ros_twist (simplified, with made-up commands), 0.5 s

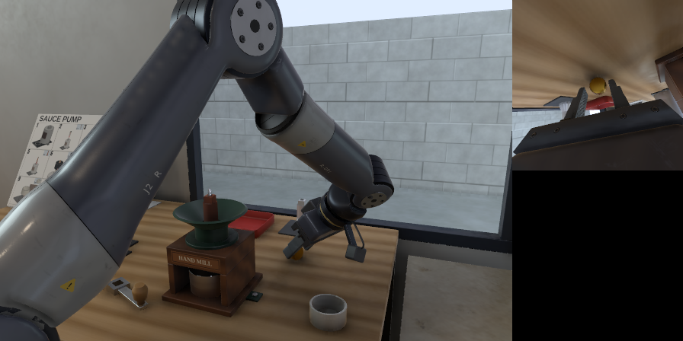R 597 -43 827, 22 63 -74, -95 31 -1, 42. Camera -46 -337 1157, 83 50 -23, 51 -86 -2

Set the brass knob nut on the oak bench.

twist: {linear: {x: -0.003, y: 0.007, z: -0.014}, angular: {x: 0.00, y: 0.03, z: 0.00}}
gripper: {position: 0.015}
